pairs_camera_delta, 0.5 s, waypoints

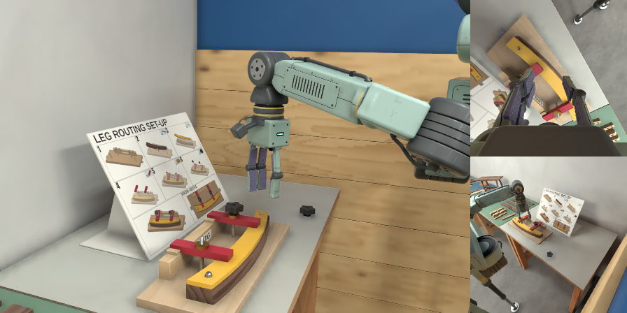R 65 64 891, -2 97 23, 53 21 -82, 51. Base. Camera 424, 2 -97 -23

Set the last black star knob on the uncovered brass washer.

position x=-1 y=+1 z=+1 rotation rx=+0.0 ry=+0.0 rz=-0.1 | base forward=-15 left=+0 turn_left=+0.0
